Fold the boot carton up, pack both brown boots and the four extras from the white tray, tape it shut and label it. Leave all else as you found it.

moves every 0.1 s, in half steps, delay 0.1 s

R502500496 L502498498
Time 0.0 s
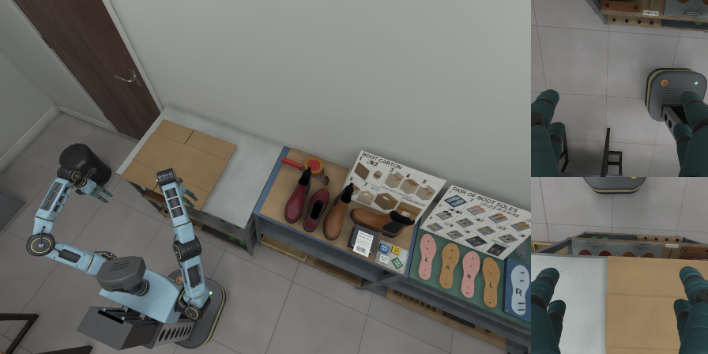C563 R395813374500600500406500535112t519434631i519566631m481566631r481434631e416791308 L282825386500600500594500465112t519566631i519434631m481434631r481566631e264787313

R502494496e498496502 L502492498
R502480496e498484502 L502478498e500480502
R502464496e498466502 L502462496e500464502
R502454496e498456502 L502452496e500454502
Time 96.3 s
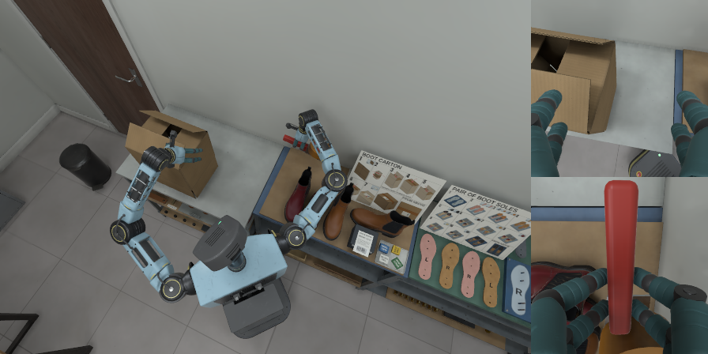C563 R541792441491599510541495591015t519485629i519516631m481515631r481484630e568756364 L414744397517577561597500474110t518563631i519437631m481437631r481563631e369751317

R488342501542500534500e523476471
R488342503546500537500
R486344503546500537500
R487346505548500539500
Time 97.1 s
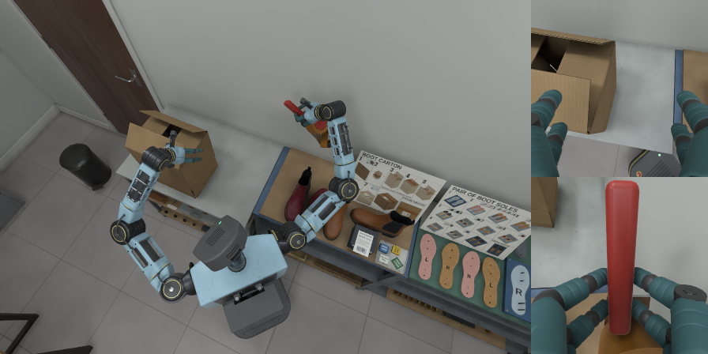C563 R536738446451566557550468580015t519485629i519516631m481515631r481484630e574752357 L414744397517577561597500474110t518563631i519437631m481437631r481563631e369751317

R485348506548500539500
R485348506550502539500
R485348508548502539500t500527485
R485356508545502539500 L502498498
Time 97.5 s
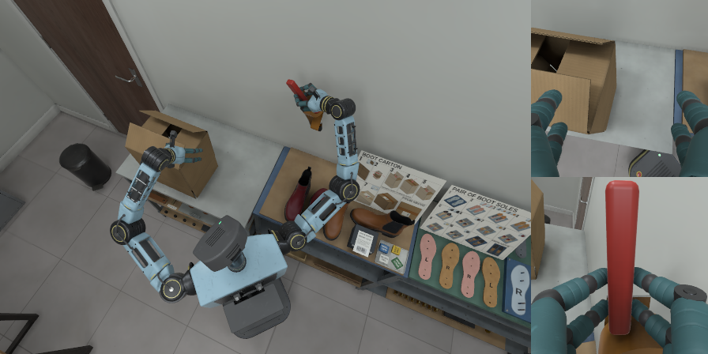C563 R533712448439534572559460570015t519485629i519516631m481515631r481484630e573749356 L414744397517577561597500474110t518563631i519437631m481437631r481563631e369751317

R483364510539502542500 L508498503
R481388512523504544500 L519498512
R477410513505504548500 L535498522
R476440517483504550500e473472511 L550498533
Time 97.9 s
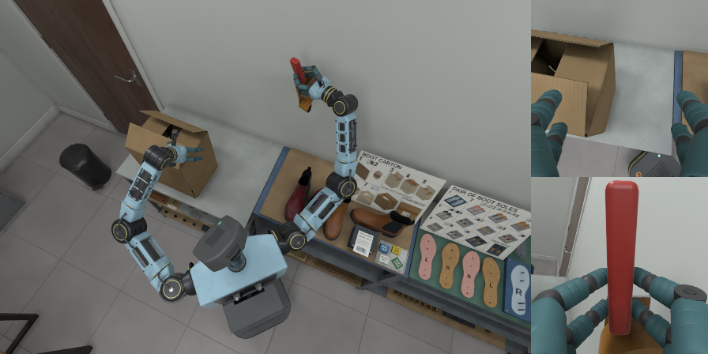C563 R530691451435506576570467563015t519485629i519516631m481515631r481484630e569746359 L417744399517577561597500474110t518563631i519437631m481437631r481563631e372750319

R474460517467502552500 L563498543
R472474519457502553500 L570498549
R470482517451500554500i500455465 L574498550
R470484519450500556500 L576498552
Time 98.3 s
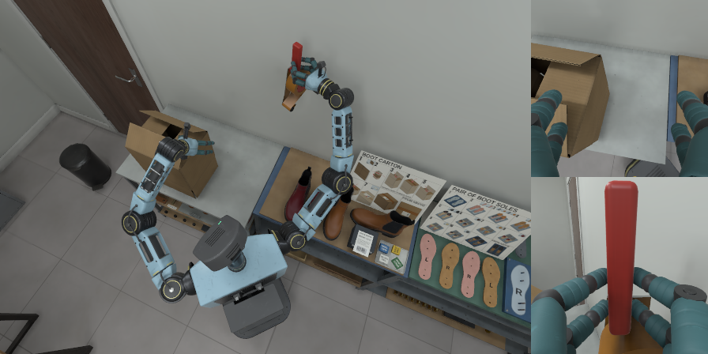C563 R526686455435502576576506565015t519485629i519516631m481515631r481484630e564740361 L429744408517578561597499474110t518563631i519437631m481437631r481563631e383747325

R470484519450500554500 L574496552504500500500
R472484517453500549500 L567496547
R475486513459500545500 L559496540
R481488506469500533500 L545498527
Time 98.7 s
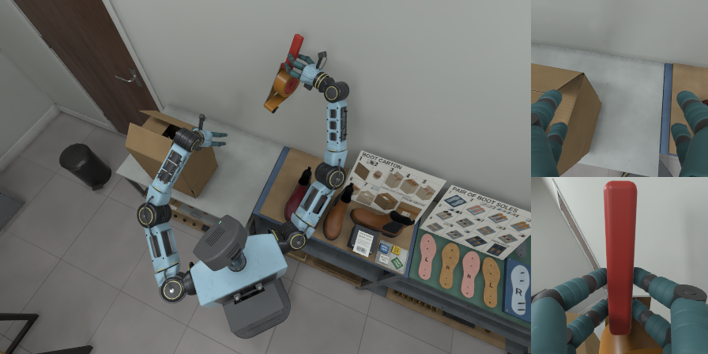C563 R521684459433504574567546558015t519485629i519516631m481516631r481485630e557736364 L441743417517577561597499474110t518563631i519437631m481437631r481563631e397744329

R486492502479502524500 L532498517
R492494499 L517498506
R496496496495502507500
R497496494498500502500
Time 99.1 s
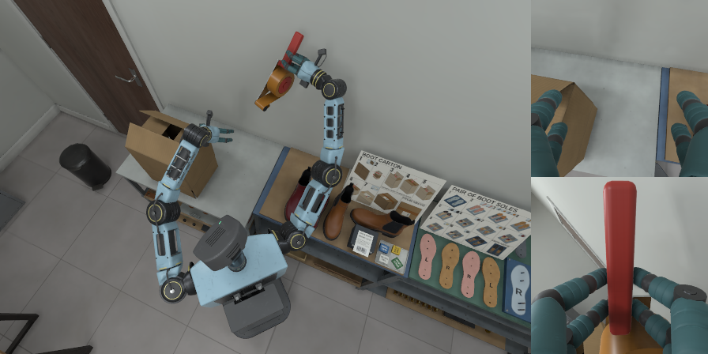C563 R520683461433504574562559552015t519485629i519516631m481516631r481485630e554735365 L445743420517577562597500474110t518563631i519437631m481437631r481563631e403743330

hold
hold
hold
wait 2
R497496490 L497496494
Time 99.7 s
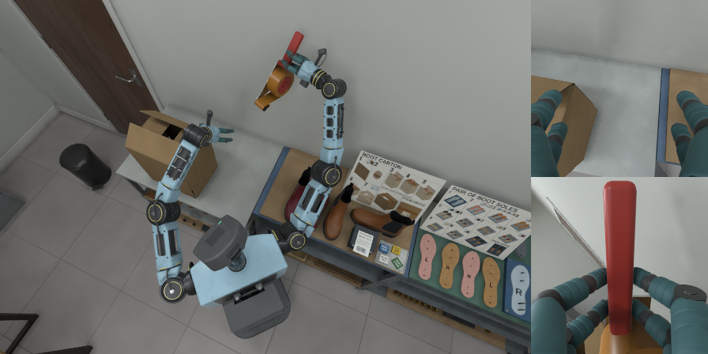C563 R520683461433504574562559552015t519485629i519516631m481516631r481485630e554734365 L445743420517577562597500474110t518563631i519437631m481437631r481563631e403743330

hold
hold
R499498492
hold
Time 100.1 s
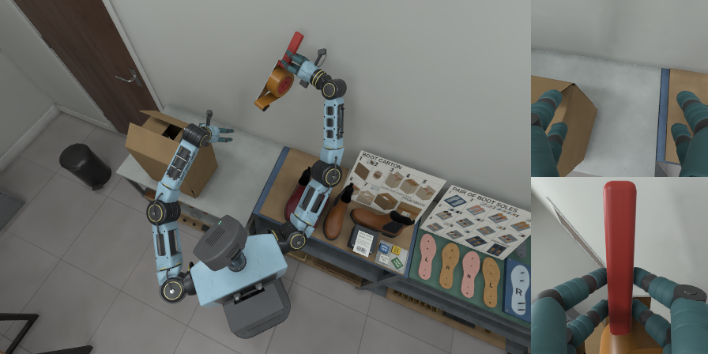C563 R520683460433504574562559552015t519485629i519516631m481516631r481485630e554735364 L445743420517577562597500474110t518563631i519437631m481437631r481563631e403743330

hold
B500501499
B501504497
Rt500527486i500455464m500456464 B502509495
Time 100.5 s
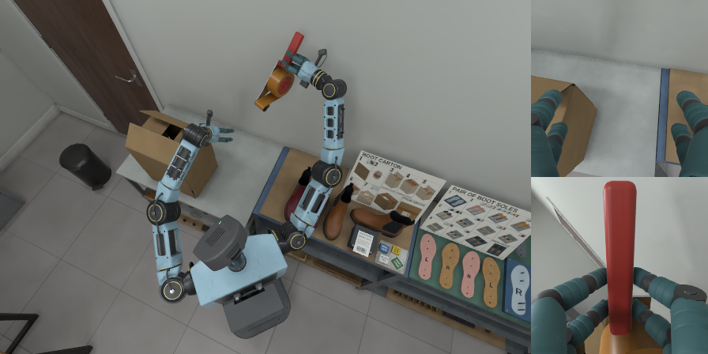C563 R520683460433504575562559552015t519485629i519516631m481516631r481485630e554735364 L446743420517577562597500474110t518563631i519437631m481437631r481563631e403743330

B502514492
B503518489
B504522486
B505527484
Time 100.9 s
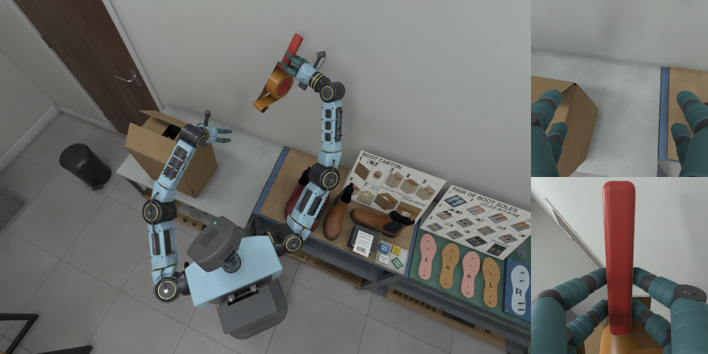C563 R518683457436504577563559550015t519485630i519516631m481516631r481485630e550735360 L442743419519577561596500471110t518563631i519437631m481437631r481563631e397743331

B506531481
B507535478
B508539476
B509543474
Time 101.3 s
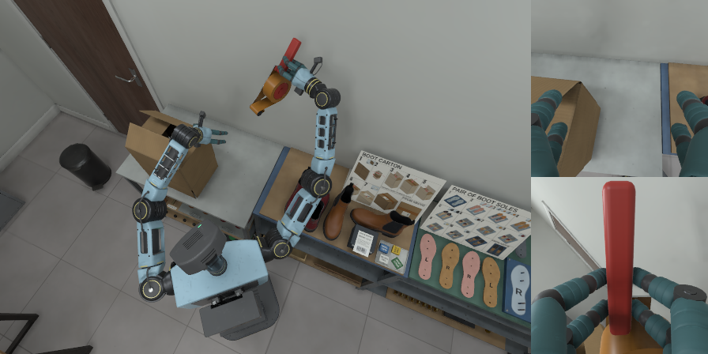C563 R515683451441504580566559546015t519485630i519516631m481516631r481485630e540735352 L437743419523577560594500465110t518563631i519437631m481437631r481563631e386743333

B510547471
B511551469
B511554467
B512556465
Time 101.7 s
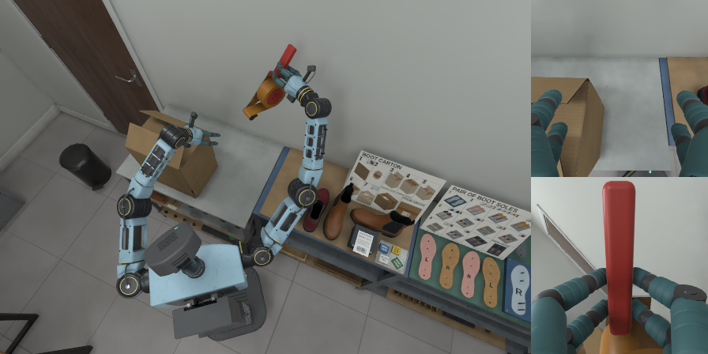C563 R510683443448504585570559540015t519485630i519516631m481516631r481485630e526735342 L429743418528577558590500457110t518563631i519437631m481437631r481563631e370743337

B513559463
B513562461
B514565459
B514567458
